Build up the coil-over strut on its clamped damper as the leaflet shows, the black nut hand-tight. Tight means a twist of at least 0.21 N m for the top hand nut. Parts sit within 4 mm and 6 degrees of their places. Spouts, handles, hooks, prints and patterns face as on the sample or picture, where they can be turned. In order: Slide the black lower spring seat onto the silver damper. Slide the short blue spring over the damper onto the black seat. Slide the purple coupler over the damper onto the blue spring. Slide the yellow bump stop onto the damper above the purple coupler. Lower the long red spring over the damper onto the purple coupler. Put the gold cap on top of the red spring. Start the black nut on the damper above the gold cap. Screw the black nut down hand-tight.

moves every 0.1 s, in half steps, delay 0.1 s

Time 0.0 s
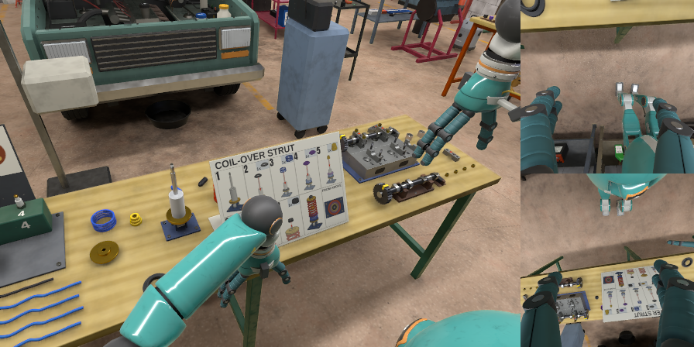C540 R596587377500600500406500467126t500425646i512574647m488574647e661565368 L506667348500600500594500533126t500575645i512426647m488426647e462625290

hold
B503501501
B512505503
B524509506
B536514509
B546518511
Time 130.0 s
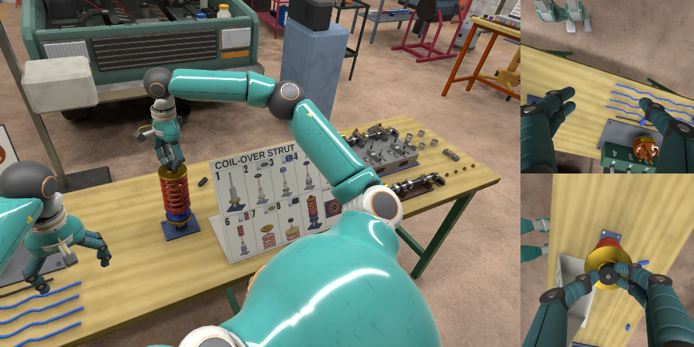C540 R446646429501600500438501578020t500481645i512517646m488519647e520593429 L416648343498600500424499435092t500555646i512447647m488446647e415605269

R498500498500608500500
R498500498500606500500e498486488
R498500500500606500500
R498500500500608498500
R498500500500608498500e496486482
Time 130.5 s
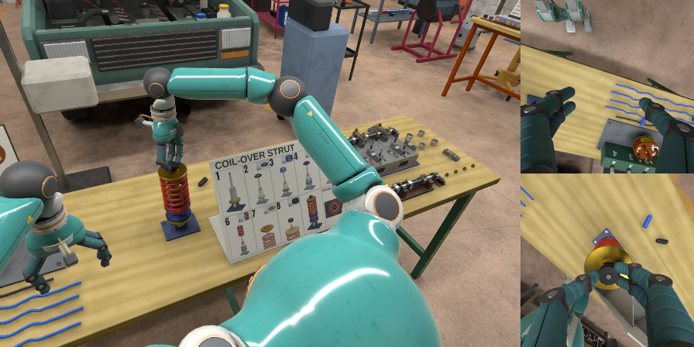C540 R446646429500600500532500595020t500481645i512517646m488519647e520589425 L416648343498600500424499435092t500555646i512447647m488446647e415605269

R498500500500604500500
R498498500500588500500
R498498500500566500500
R498500498500536500500
hold
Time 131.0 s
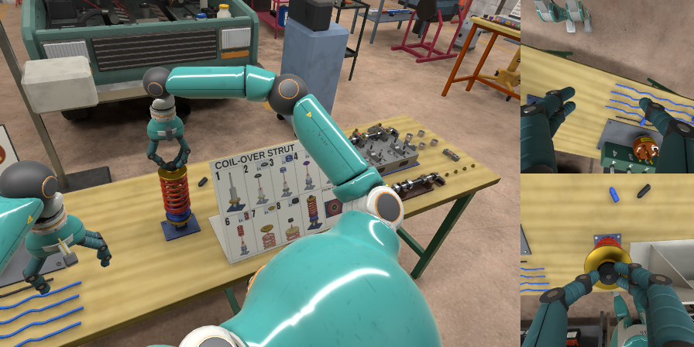C540 R446646430500600500594500535020t500481645i512518646m488519647e520586422 L416648343498600500424499435092t500555646i512447647m488446647e415605269

hold
Rt500512495i500491497m500490497
R498498498500494500500t500504499i500497499m500496499
R498498498500482502500t500499500i500501500m500501500
R500500498498466502500t500498500i500502500m500502500e503500504
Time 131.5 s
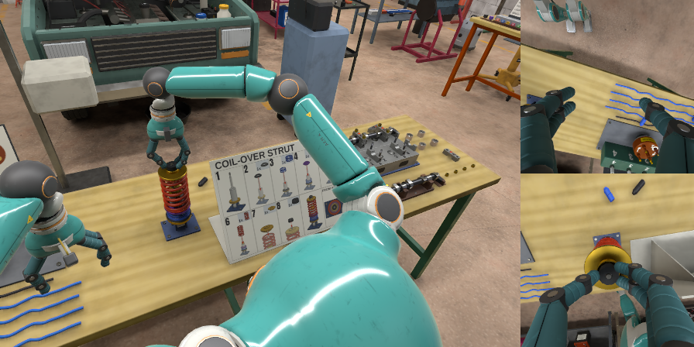C540 R446646430500600500594500534021t500481645i512518646m488520647e520586422 L416648343498600500424499435092t500555646i512447647m488446647e415605269

R500500498498436500500t500496500i500502500m500502500
R500500498500410500500t500496500i500503500m500503500
R500500500500400500500e502512512
R500502500500398500500m500502500
R502500498500398502500t500499500
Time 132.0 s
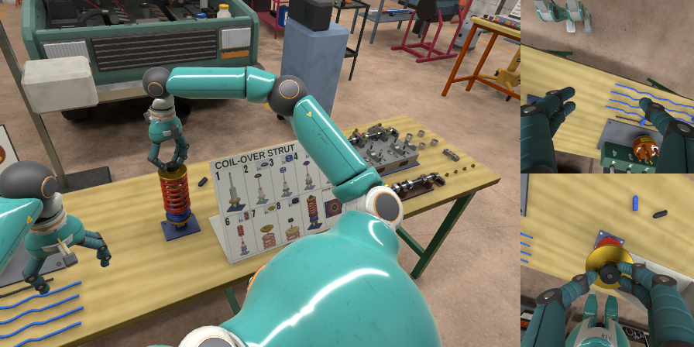C540 R446645429500600500556500583030t500476645i512523647m488524647e520588424 L416648343498600500424499435092t500555646i512447647m488446647e415605269

R502502500500398502500t500499500e506512513
R502498500500398502500t500499500i500501500
R502500500500398500500
R502500500500398500500e499512508
R502500500500398500500
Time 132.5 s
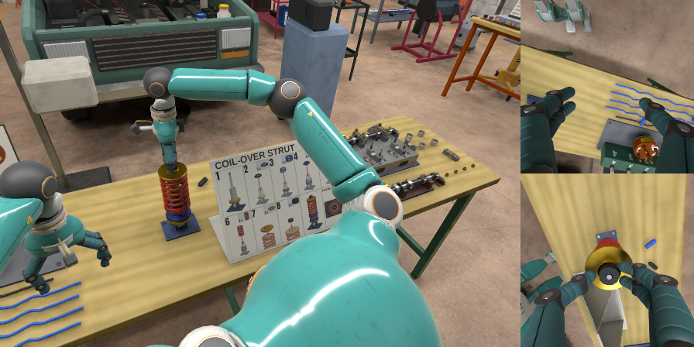C540 R446645429500600500464500593032t500475645i512524647m488525647e520592428 L416648343498600500424499435092t500555646i512447647m488446647e415605269

R502500500500398500500
R502500502500402500500e503510508
R502500502500416500500
R502500500500438500500
R500502500500466500500
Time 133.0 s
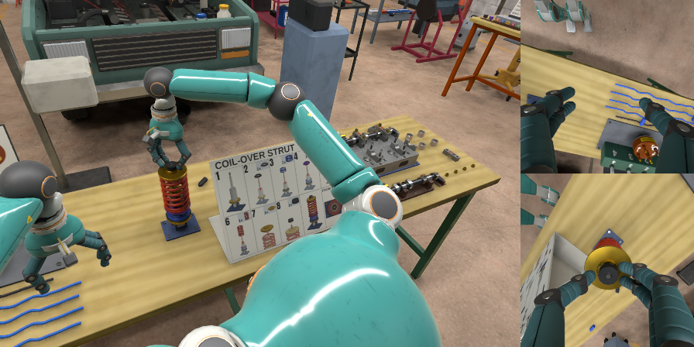C540 R447645429500600500405500530032t500475645i512524647m488525647e520595430 L416648343498600500424499435092t500555646i512447647m488446647e415605269

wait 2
R500500500500500500500
hold
Rt500504500i500495499m500494499
R500500502500502500500t500505500
R501500504498506502500t500505500i500495500m500494500
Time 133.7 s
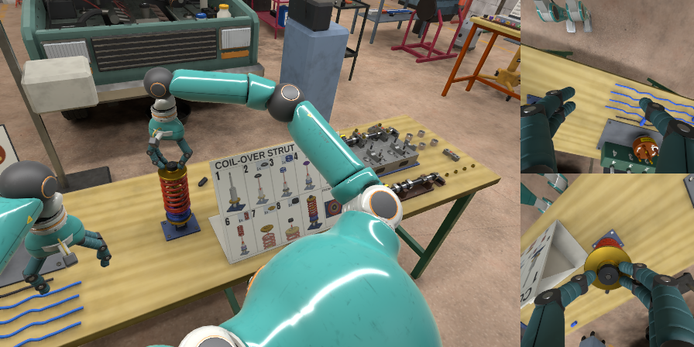C540 R447645429500600500401500515028t500477645i512522646m488522647e520596430 L416648343498600500424499435092t500555646i512447647m488446647e415605269

R501500504498516502500t500505500i500496500m500495500
R500500500500530500500t500499500i500496500m500499500
R500500498502556500500t500506498i500496499m500495498e501486492
R500500498500580500500t500519492i500487495m500486494
R502500498500592500500t500530485i500480491m500478490
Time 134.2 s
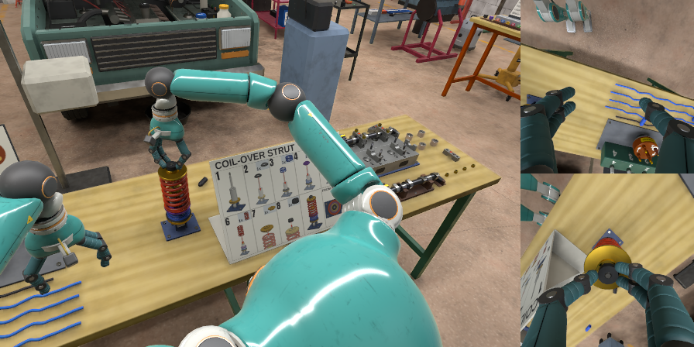C540 R446646429500600500408499539023t500479646i512518647m488519647e521595430 L416648343498600500424499435092t500555646i512447647m488446647e415605269

R500500498500594498500t500531483i500477489m500475489e501488490
R500498498500594498500i500477490
R500498498500592500500
R500498498500576500500m500475489e501486490
R500498500500556500500t500529484
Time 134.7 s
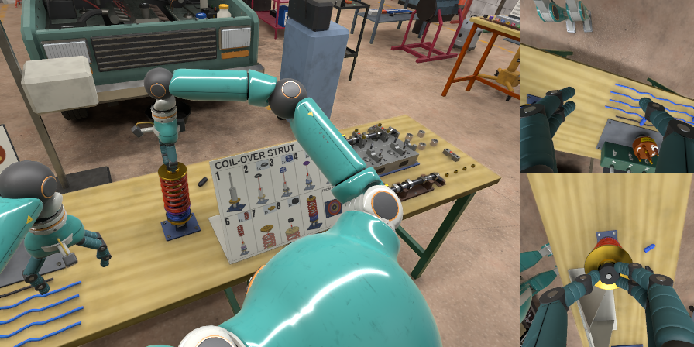C540 R446646429500600500470499595019t500482644i512518646m488518646e521592428 L416648343498600500424499435092t500555646i512447647m488446647e415605269

R500498500500532500500
hold
hold
hold
hold
R502498498
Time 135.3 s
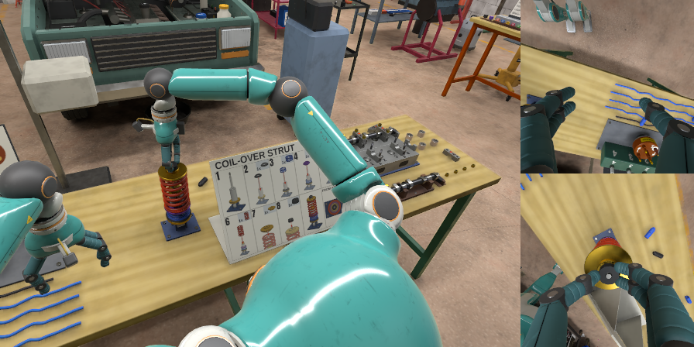C540 R446646429500600501496499600019t500482644i512518646m488518646e521590427 L416648343498600500424499435092t500555646i512447647m488446647e415605269

R502496498
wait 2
R502496498498514500500
R502496498498530500500
R500496498500556500500
R500496498500576498500e500488486
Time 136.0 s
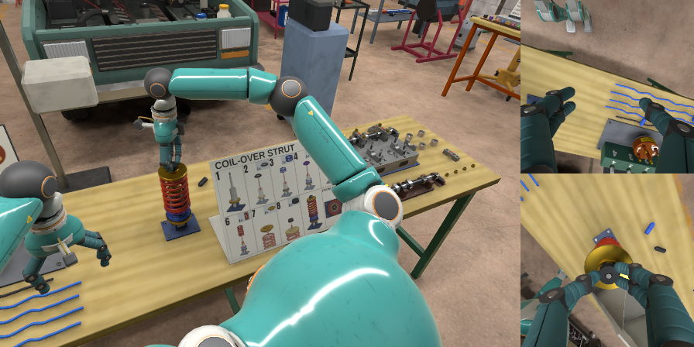C540 R446646429500600500512500599019t500482644i512518646m488518646e521590427 L416648343498600500424499435092t500555646i512447647m488446647e415605269

R500496498500572500500
R500496498500558500500
R502496498500552500500
R500496498500552500500
R499496496500552500500e498490488
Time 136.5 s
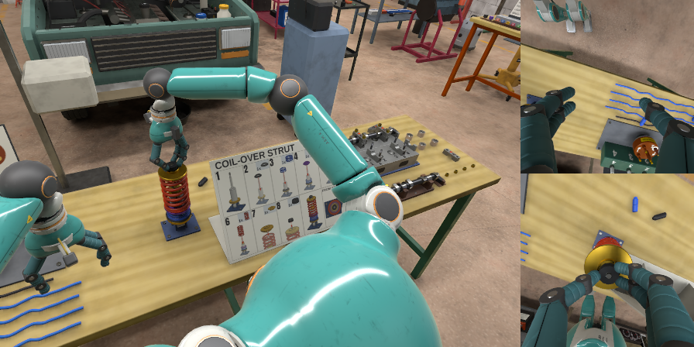C540 R446646429500600501565499576019t500482644i512518646m488518646e521588425 L416648343498600500424499435092t500555646i512447647m488446647e415605269

R500496498498552500500
R500496498498550500500
R500496498500548500500
R500496498500532500500t500529485i500475489
hold
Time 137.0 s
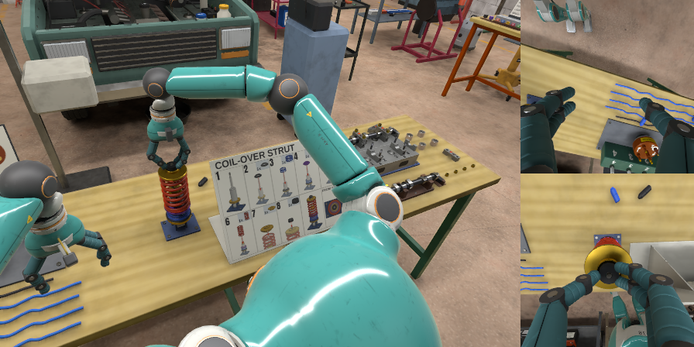C540 R446646429500600501591500541019t500482644i512518646m488518646e520586423 L416648343498600500424499435092t500555646i512447647m488446647e415605269

hold
hold
R501498494500508500500
R501498494500518500500
R501498494500524498500e496492488
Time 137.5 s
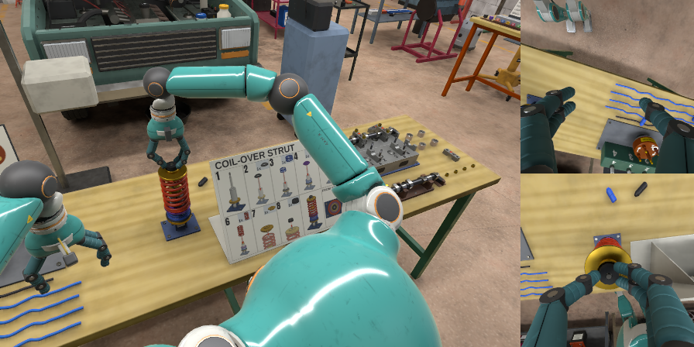C540 R446645430500600501594500535018t500482644i512517646m488519646e520586423 L416648343498600500424499435092t500555646i512447647m488446647e415605269

R501500494500528498500
R501500492500518500500i500479490m500473488
hold
R503500490500502498500
hold
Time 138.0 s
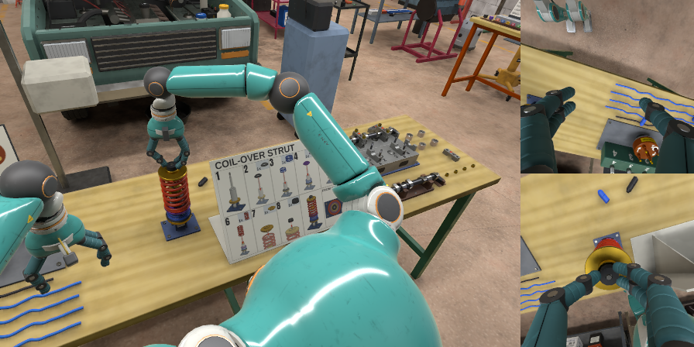C540 R446645430499600501598501521018t500483644i512516646m488520647e520585422 L416648343498600500424499435092t500555646i512447647m488446647e415605269

hold
Rt500522490i500484493m500478491
Rt500508497i500494498m500492498
R501500490t500499500i500501500m500501500
Rt500498500i500501500m500502500
Rt500497500i500502500m500503500
Rt500496500i500502499m500504500
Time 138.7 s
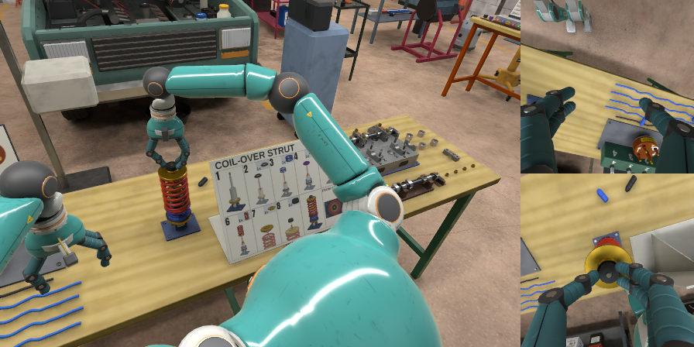C540 R446645429500600501598500520023t500480644i512520647m488521647e520585421 L416648343498600500424499435092t500555646i512447647m488446647e415605269

Rt500487500i500512499m500511499
Rt500486501i500517499m500513500
Rt500489501m500510500
Ri500506500
hold
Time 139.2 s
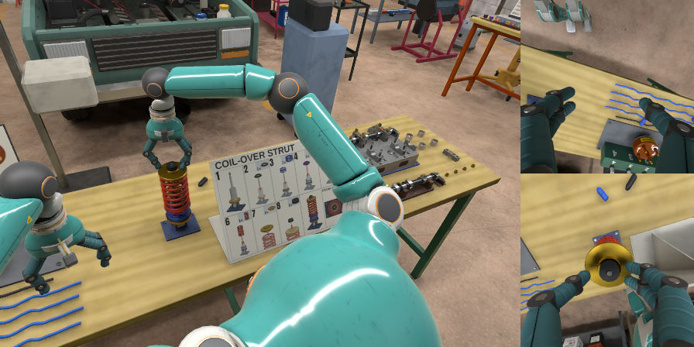C540 R446645429500600501598500520051t500466645i512535646m488533647e520585421 L416648343498600500424499435092t500555646i512447647m488446647e415605269

Rt500499500i500499501
Rt500499500
hold
R500496502i500499500
R500480500
R502462498
R507446491
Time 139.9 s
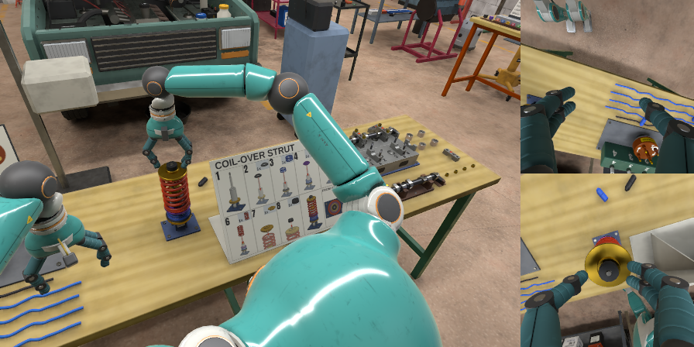C540 R446642429500600501598500520055t500464646i512536647m488535647e520584420 L416648343498600500424499435092t500555646i512447647m488446647e415605269

R514436484
R527434472
R535438461e534456485
R534452465e530462486
R523466475e521476489
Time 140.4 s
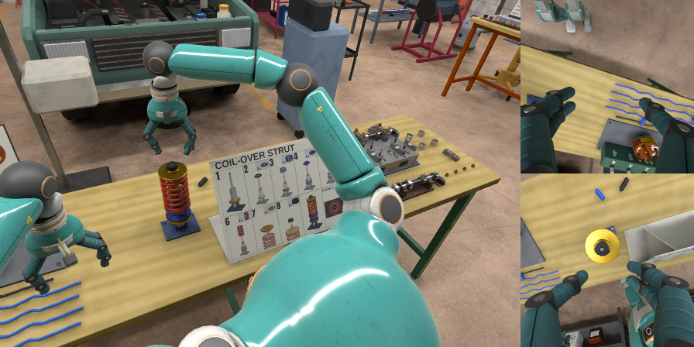C540 R451627423500600501598500520055t500464646i512536647m488535647e525577417 L416648343498600500424499435092t500555646i512447647m488446647e415605269

R510484487
hold
hold
hold
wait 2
R500502500
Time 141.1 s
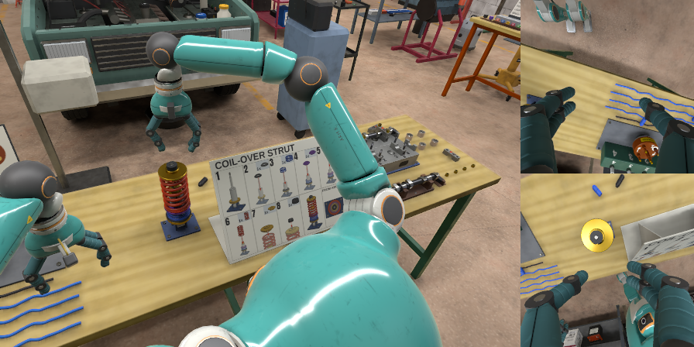C540 R454623419500600501598500520055t500464646i512536647m488535647e528574416 L416648343498600500424499435092t500555646i512447647m488446647e415605269

hold
hold
hold
hold
hold
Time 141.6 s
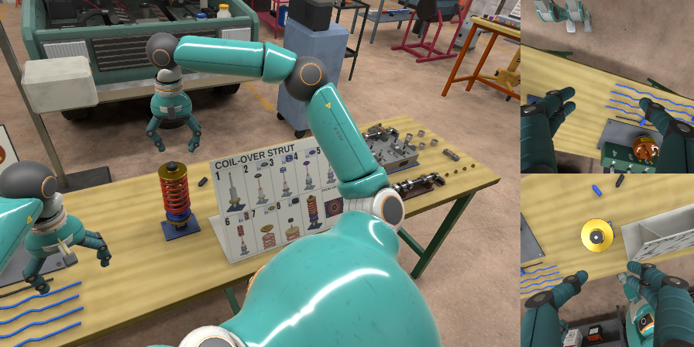C540 R454623419500600501598500520055t500464646i512536647m488535647e528574416 L416648343498600500424499435092t500555646i512447647m488446647e415605269

hold
hold
hold
hold
hold
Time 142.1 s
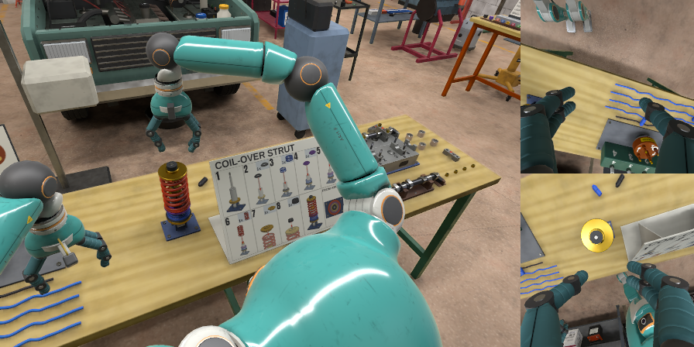C540 R454623419500600501598500520055t500464646i512536647m488535647e528574416 L416648343498600500424499435092t500555646i512447647m488446647e415605269

done
